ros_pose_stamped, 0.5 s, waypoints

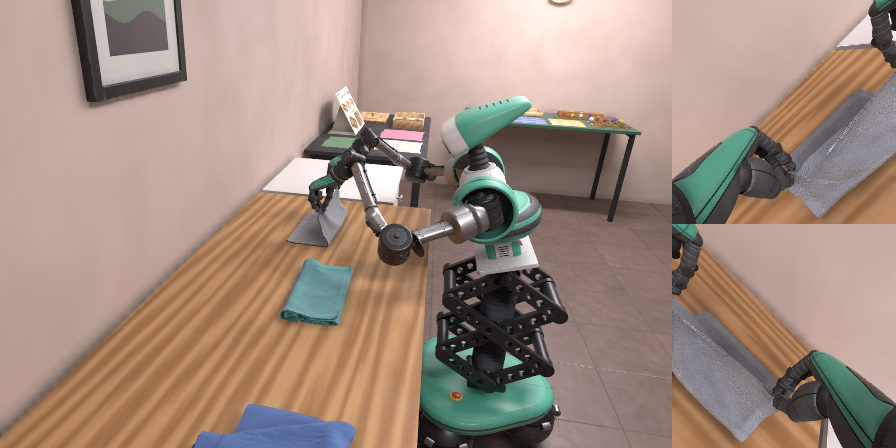R 615 -143 935, 7 2 -100, 98 19 7, 0, tips 15 39 125, 23 51 126, 7 51 125, -10 43 56, -22 41 51. L 617 106 934, 6 -1 -100, -98 19 -6, 0, tips 13 -38 125, 24 -52 126, 4 -52 126, -10 -43 56, -22 -42 51. Base. Camera 261 1647 1540, 18 -90 -39, -98 -21 3
right_pose: {position: {x: 0.6145, y: -0.1431, z: 0.9349}, orientation: {x: 0.636, y: 0.771, z: 0.029, w: 0.022}}
right_gripper: {position: 0.0000}
right_thumb: {thumb_x: 0.0154, thumb_y: 0.0390, thumb_z: 0.1252}
right_index: {index_x: 0.0234, index_y: 0.0514, index_z: 0.1255}
right_middle: {middle_x: 0.0073, middle_y: 0.0510, middle_z: 0.1251}
right_ring: {ring_x: -0.0101, ring_y: 0.0430, ring_z: 0.0560}
right_little: {little_x: -0.0217, little_y: 0.0415, little_z: 0.0511}
left_pose: {position: {x: 0.6168, y: 0.1057, z: 0.9335}, orientation: {x: -0.635, y: 0.772, z: -0.022, w: 0.022}}
left_gripper: {position: 0.0000}
left_thumb: {thumb_x: 0.0131, thumb_y: -0.0378, thumb_z: 0.1253}
left_index: {index_x: 0.0243, index_y: -0.0522, index_z: 0.1259}
left_middle: {middle_x: 0.0038, middle_y: -0.0516, middle_z: 0.1258}
left_ring: {ring_x: -0.0104, ring_y: -0.0429, ring_z: 0.0557}
left_little: {little_x: -0.0219, little_y: -0.0416, little_z: 0.0511}
base: {forward: 0.0000, left: 0.0000, turn_left: 0.000}

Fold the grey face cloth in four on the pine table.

right_pose: {position: {x: 0.6470, y: -0.1420, z: 0.9172}, orientation: {x: 0.644, y: 0.765, z: -0.011, w: -0.011}}
right_thumb: {thumb_x: 0.0178, thumb_y: 0.0627, thumb_z: 0.1155}
right_index: {index_x: 0.0206, index_y: 0.0404, index_z: 0.1208}
right_middle: {middle_x: 0.0056, middle_y: 0.0415, middle_z: 0.1201}
right_ring: {ring_x: -0.0102, ring_y: 0.0433, ring_z: 0.0557}
right_little: {little_x: -0.0213, little_y: 0.0415, little_z: 0.0511}
left_pose: {position: {x: 0.6480, y: 0.1069, z: 0.9163}, orientation: {x: -0.645, y: 0.764, z: 0.018, w: -0.012}}
left_thumb: {thumb_x: 0.0175, thumb_y: -0.0626, thumb_z: 0.1154}
left_index: {index_x: 0.0210, index_y: -0.0410, index_z: 0.1212}
left_middle: {middle_x: 0.0049, middle_y: -0.0401, middle_z: 0.1198}
left_ring: {ring_x: -0.0106, ring_y: -0.0433, ring_z: 0.0554}
left_little: {little_x: -0.0213, little_y: -0.0408, little_z: 0.0514}
